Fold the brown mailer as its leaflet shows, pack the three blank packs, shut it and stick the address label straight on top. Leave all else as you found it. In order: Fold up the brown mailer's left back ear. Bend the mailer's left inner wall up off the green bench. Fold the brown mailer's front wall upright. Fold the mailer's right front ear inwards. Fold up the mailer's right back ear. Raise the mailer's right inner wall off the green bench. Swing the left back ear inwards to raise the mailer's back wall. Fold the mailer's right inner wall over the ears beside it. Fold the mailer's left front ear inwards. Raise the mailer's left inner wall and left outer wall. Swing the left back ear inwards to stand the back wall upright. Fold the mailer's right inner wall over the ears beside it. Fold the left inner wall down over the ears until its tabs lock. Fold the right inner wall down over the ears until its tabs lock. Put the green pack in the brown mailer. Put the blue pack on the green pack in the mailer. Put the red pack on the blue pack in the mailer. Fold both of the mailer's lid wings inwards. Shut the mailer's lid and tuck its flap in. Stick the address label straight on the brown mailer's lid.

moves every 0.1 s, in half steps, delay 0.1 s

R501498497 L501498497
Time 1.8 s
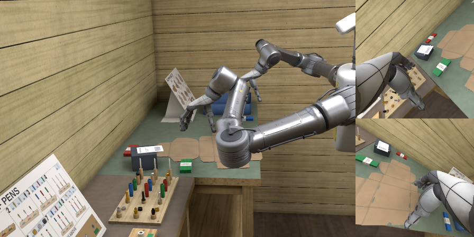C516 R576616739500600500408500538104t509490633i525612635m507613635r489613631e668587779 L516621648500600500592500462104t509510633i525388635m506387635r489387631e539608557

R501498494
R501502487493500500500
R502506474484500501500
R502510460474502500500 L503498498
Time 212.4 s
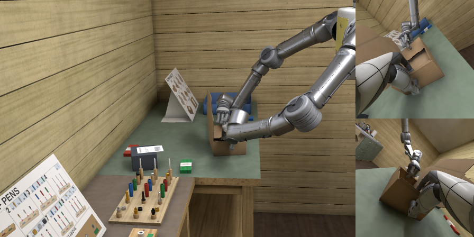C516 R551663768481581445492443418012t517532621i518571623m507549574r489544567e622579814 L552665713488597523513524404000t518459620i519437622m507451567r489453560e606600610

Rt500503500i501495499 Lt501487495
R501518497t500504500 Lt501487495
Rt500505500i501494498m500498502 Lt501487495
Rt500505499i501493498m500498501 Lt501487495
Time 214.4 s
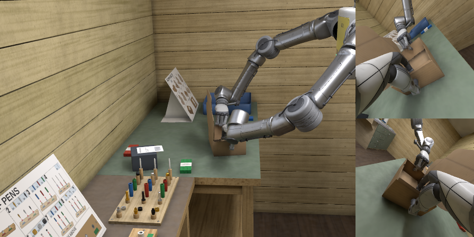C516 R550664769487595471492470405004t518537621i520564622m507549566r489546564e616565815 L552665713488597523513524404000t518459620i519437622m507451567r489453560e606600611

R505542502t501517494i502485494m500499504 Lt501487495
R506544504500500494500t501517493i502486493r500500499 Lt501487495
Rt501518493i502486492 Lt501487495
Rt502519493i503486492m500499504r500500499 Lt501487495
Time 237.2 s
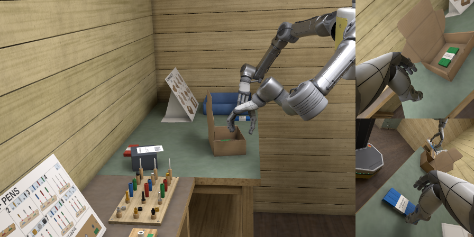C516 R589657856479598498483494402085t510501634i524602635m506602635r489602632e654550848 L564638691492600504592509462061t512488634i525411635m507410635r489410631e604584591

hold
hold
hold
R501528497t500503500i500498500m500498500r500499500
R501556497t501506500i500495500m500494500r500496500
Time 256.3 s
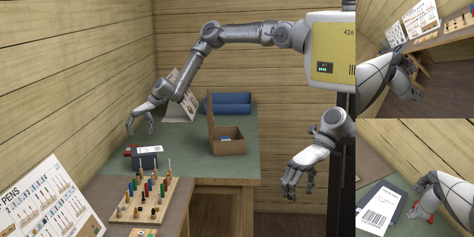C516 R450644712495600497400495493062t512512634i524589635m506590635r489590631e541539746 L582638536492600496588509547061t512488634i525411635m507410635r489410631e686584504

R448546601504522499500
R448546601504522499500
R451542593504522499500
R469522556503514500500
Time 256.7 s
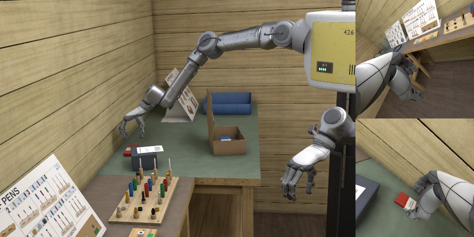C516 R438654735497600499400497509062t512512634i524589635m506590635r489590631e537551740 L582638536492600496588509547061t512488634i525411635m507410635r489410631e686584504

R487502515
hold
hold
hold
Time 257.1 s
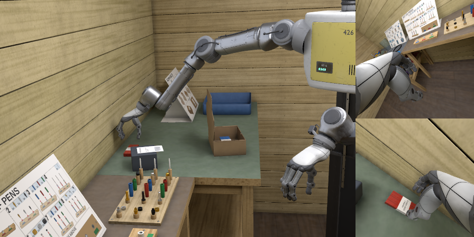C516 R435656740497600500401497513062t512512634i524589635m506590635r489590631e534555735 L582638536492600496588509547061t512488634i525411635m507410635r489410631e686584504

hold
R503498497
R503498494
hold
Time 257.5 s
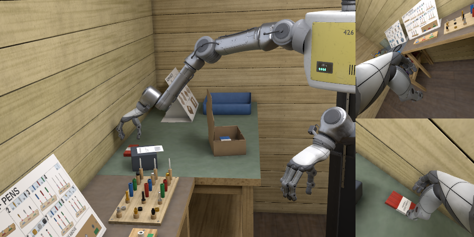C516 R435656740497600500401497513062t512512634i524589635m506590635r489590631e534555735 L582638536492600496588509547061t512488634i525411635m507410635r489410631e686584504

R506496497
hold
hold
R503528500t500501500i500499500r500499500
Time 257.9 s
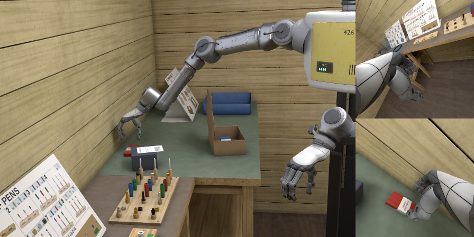C516 R435656739497600500401497513062t512512634i524589635m506590635r489590631e534555735 L582638536492600496588509547061t512488634i525411635m507410635r489410631e686584504

R503558500500498500500m500499500
R503562497
R501548499
R503534500
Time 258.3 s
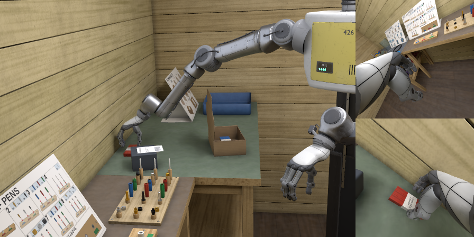C516 R435667739497600500401497512060t512513634i524589635m506589635r489590631e533564730 L582638536492600496588509547061t512488634i525411635m507410635r489410631e686584504

R504520499
R506510500
R506506500
hold
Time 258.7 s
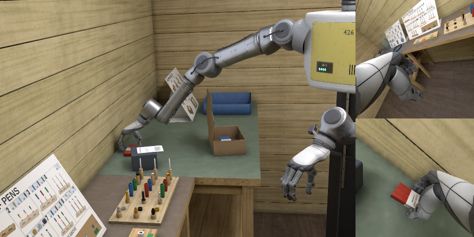C516 R435672740497600500401497512060t512513634i524589635m506589635r489590631e532571725 L582638536492600496588509547061t512488634i525411635m507410635r489410631e686584504

hold
hold
Rt500502500i500498500m500499500r500498500
Rt501505500i500495500m500495500r500495500
Rt501508500i500492500m500492500r500492500
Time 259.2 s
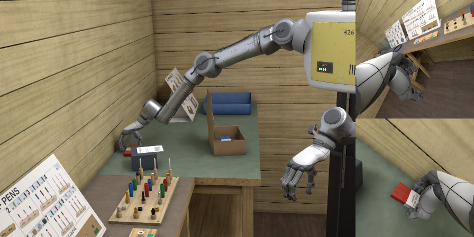C516 R435672740497600500401497512059t512513634i524587635m506588635r489588631e532571724 L582638536492600496588509547061t512488634i525411635m507410635r489410631e686584504

R503500497t502512500i500490500m500490500r500490500
Rt500504500i500499500m501500500r500495500
Rt501514498i500494499m500498499r500497500
Rt502527493i499487497m500495498r500497499
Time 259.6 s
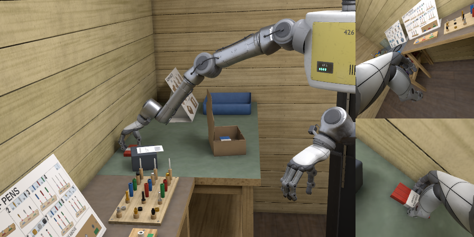C516 R435672739497600500401497512047t513518634i525581635m507581635r489580631e532571724 L582638536492600496588509547061t512488634i525411635m507410635r489410631e685584504

Rt503534491i499483496m499492498r500495499
Rt502531491
Rt503533491i499480496m500489498
Rt503533491
Rt502532491m500490498
Rt502530492i498483496m500491498
R506498500t502527493i498485496m500493498
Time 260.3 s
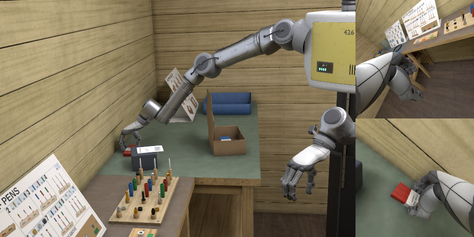C516 R434672739497600500401497512043t514521634i525579635m507580635r489580631e532571724 L582638536492600496588509547061t512488634i525411635m507410635r489410631e685584504

R506490500t501525494i499486497r500496499
R507472501t501524494i499487497
R508434503t501524495m499494499
R517404511t501523495
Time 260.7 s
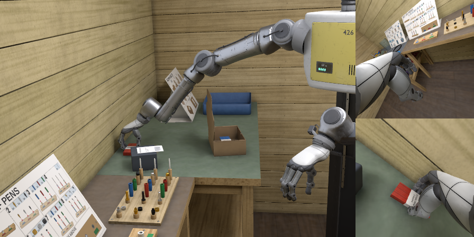C516 R434669740497600501401497512043t514520634i525579635m507580635r489580631e532569726 L582638536492600496588509547061t512488634i525411635m507410635r489410631e686584504

R545416534499498501500t501523495
R572446558497494500500t501523495
R583472573496492499500t501524494m500494498
R584484577496494499500t501526494i499486497
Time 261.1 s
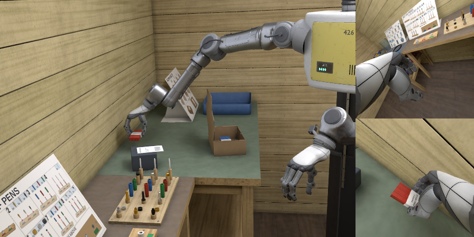C516 R444654749496600501401496510043t514520634i524579635m506580635r489580631e541554744 L582638536492600496588509547061t512488634i525411635m507410635r489410631e686584504

R586488578497494500500t501526494m500493498
R587488580497492500500t501527493i499485497
R589488581497494500500t501527493
R589488581497494500500t501527493
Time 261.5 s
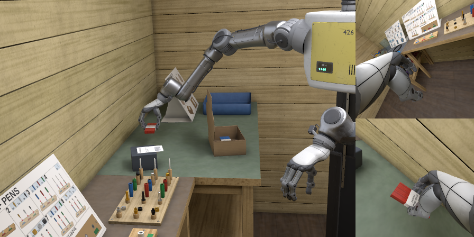C516 R461652765496600499400496505043t514520634i525579635m506580635r489580631e556550758 L582638536492600496588509547061t512488634i525411635m507410635r489410631e686584504

R587490580497494500500t501527493
R586490581497494500500t501527493
R586490581497494500500t501527494
R586490581497494500500t501526494e559498526
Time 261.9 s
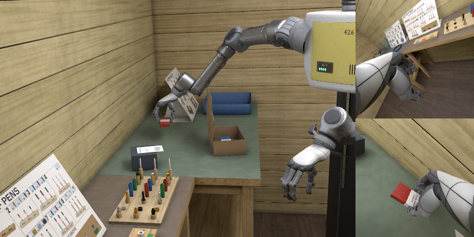C516 R479650783496600497400496500043t514520634i525579635m506580635r489580631e572548768 L582638536492600496588509547061t512488634i525411635m507410635r489410631e686584504

R586488578499494499500t501526494e556502523
R586488576499494499500t501526494i499486497e552500519
R594490567497494500500t501525494
R601490552497494500500t500525494r500497500
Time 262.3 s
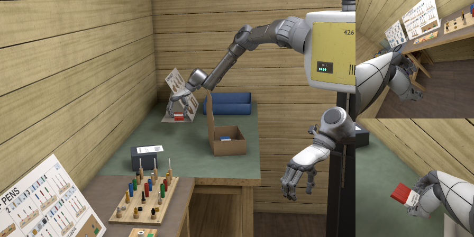C516 R497647799496600496400496496043t514520634i525579635m506580635r489580631e585548773 L582638536492600496588509547061t512488634i525411635m507410635r489410631e685584504

R609492533497494500500t500525494i499487497m500494498
R610492515497494500500t500525494
R599492503497494500500t500525494r500496499e598514511
R585492501497494500500t500525494i499486497m500493498e603546502
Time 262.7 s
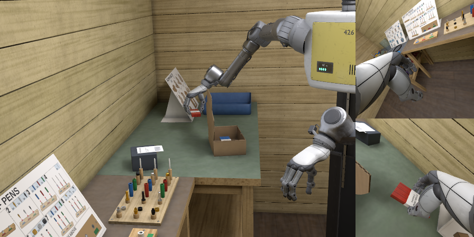C516 R519646805496600495400496491043t514520634i525579635m507580635r489580631e602544777 L582638536492600496588509547061t512488634i525411635m507410635r489410631e685584504

R586496502497496500500t500525494e603558494
R598496499497496500500t500526494e610562484
R606496491496494499500t500526494e613562472
R602496464496494499500t500526494e611564464
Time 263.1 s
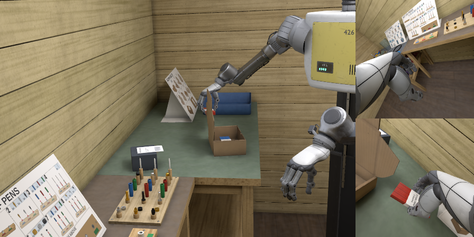C516 R538645805496600494401496487043t514520634i525579635m507580635r489580631e626554776 L582638536492600496588509547061t512488634i525411635m507410635r489410631e685584504

R582496435496492499500t500526494e602558455
R552498410496492499500t500526494e581542460
R525500391496494499500t500525494e562534464
R511500386497498500500t500525494e553530465
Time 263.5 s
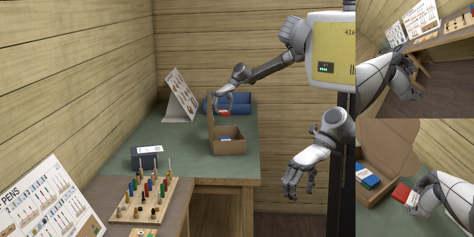C516 R554644790497600493402496482043t514520634i525579635m507580635r489580631e649565768 L583638536492600496588509547061t512488634i525411635m507410635r489410631e685584504

R506500384499502501500t500526494e548530464
R504498381501508501500t500526494e544526465
R502498380503512500500t500526494e537528466
R502496380504514499500t500526494e533544456
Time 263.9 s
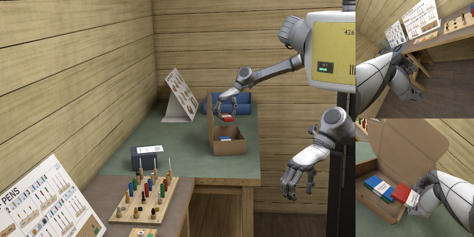C516 R555644766497600495401496486043t514520634i525579635m507580635r489580631e660570760 L582638536492600496588509547061t512488634i525411635m507410635r489410631e685584504

R499502385506514500500t500526494e527576437
R495518401506512500500t500526494e515608415
R491530425503508500500t500526494e502612411
R493522459501504499500t500526494e495568443
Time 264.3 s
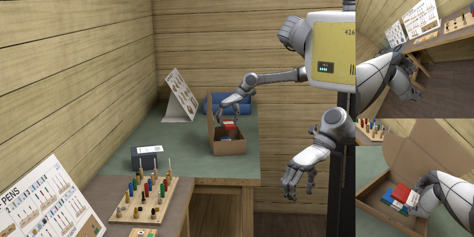C516 R555647744497600500400497496043t514520634i525579635m507580635r489580631e666586746 L582638536492600496588509547061t512488634i525411635m507410635r489410631e685584504

Rt500526494
Rt500526494
Rt500526494
Rt500525494
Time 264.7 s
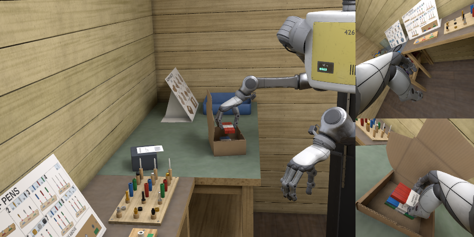C516 R554649740497600500400497497043t514520634i525579635m507580635r489580631e665595739 L582638536492600496588509547061t512488634i525411635m507410635r489410631e685584504

R501498499t500525494
R500498500t500526494
Rt500526494
Rt500526494
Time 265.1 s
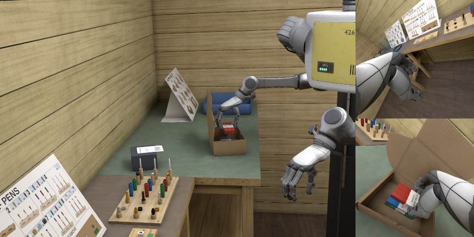C516 R554649740497600500400497497043t514520634i525579635m507580635r489580631e665595739 L582638536492600496588509547061t512488634i525411635m507410635r489410631e685584504

Rt500526494
Rt499526494
Rt499526494
R497512500t499526494
R492532500t499526494
R492548500t499526494
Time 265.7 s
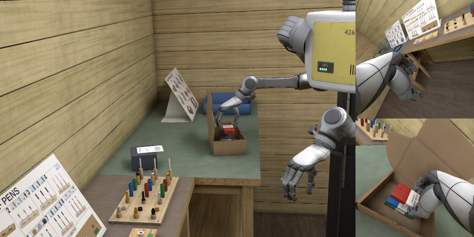C516 R553650740497600500400497497043t514520634i525579635m507580635r489580631e665595739 L582638536492600496588509547061t512488634i525411635m507410635r489410631e685584504

R497554500t499526494
R500544500t499526494e496514490
R503526500t499526494e499506496
R503512500t499526494e500502497
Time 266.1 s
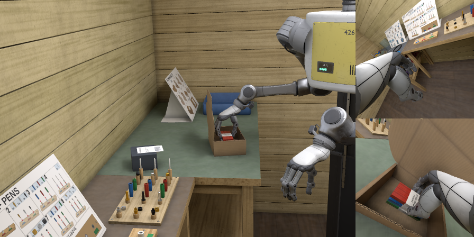C516 R552661740497600500400497497043t514520634i525579635m507580635r489580631e662600736 L582638536492600496588509547061t512488634i525411635m507410635r489410631e685584504

R503510500t499526494
R501506501t499526494
R501502501t499526494
Rt499526494
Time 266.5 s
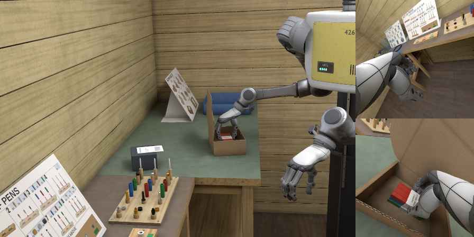C516 R552663740497600500400497496043t514520634i525579635m507580635r489580631e662600736 L582638536492600496588509547061t512488634i525411635m507410635r489410631e685584504

Rt499526494
Rt499525494
Rt499512498i499493499m500497499r500498500 L507490476499500501500
Rt500499500i500500501m500500501r500501500 L516476436497498506500
Ri500501500m500501500 L522466411496498510500
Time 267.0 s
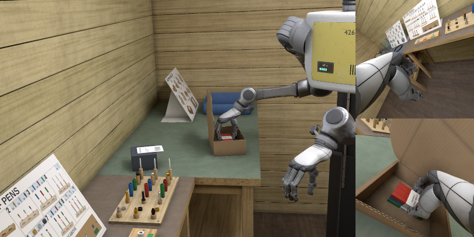C516 R552663740497600500400497496044t513519634i525579635m507580635r489580631e662600736 L583637532491599496588510547061t512488634i525411635m507410635r489410631e686583504

Rm500501500r500501500 L523466404494498511500e557448481
Rt500500499i500501500m500501500r500501500e499522473 L517474429e541458485
Rt500499500i500501500m500502500r500502500e495554432 L509488469
Rt499495500i500505500m500505500r500505500e485570405
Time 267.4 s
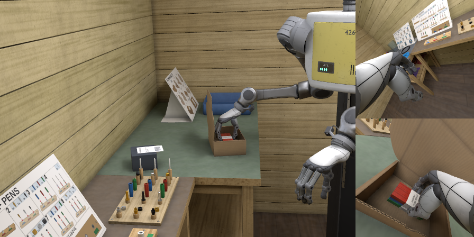C516 R552663740497600500400497497048t513518633i525582636m507582635r489581631e662602733 L587631515485599493587516547061t512488634i525411635m507410635r489410631e698573500

Rt499497501r500505500e474572399 L500498500
Rt500499500e464566401
Re455562404
Re445556405
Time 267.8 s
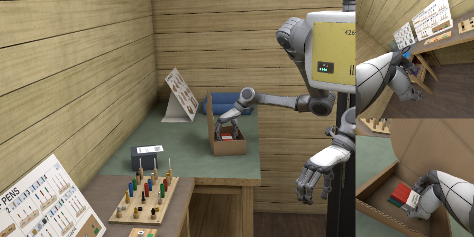C516 R552663740497600500400497496055t513515634i525586636m507586635r489586631e657617713 L586631515485599493586516547061t512488634i525411635m507410635r489410631e698572500

Re437548410
Re431542416
Re424536420
Re418530426
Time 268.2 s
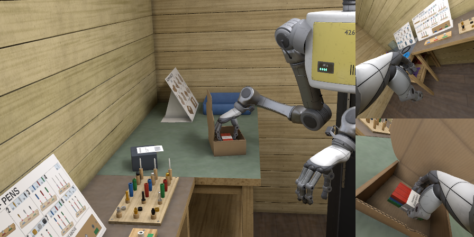C516 R552663740496600500400496496055t513515634i525586636m507586635r489587631e645627694 L587631515485599493586516547061t512488634i525411635m507410635r489410631e698572500

Re414524430
Re409520436
Re403514441
Re400508447
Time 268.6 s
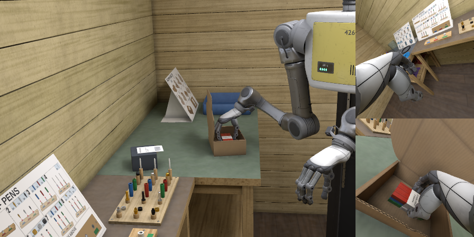C516 R552663740496600500400496496055t513515634i525586636m507586635r489587631e627633678 L587631515485599493586516548061t512488634i525411635m507410635r489410631e698572500

Re396500451
Re391494458
Re390488465 L501498501499500501500
R500496503e412488477 L507490473497500503500
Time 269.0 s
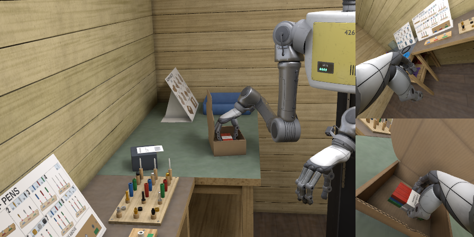C516 R552664740496600500400496496055t513515634i525586636m507586635r489587631e605633668 L586631515485599492586517547061t512488634i525411635m507410635r489410631e698572500

R500490503e448490490 L516476436497498506500
R500476503e463492497 L516476439497498506500
R503460503e482496507 L510488473
R504450504e497502514 L503496494499500501500
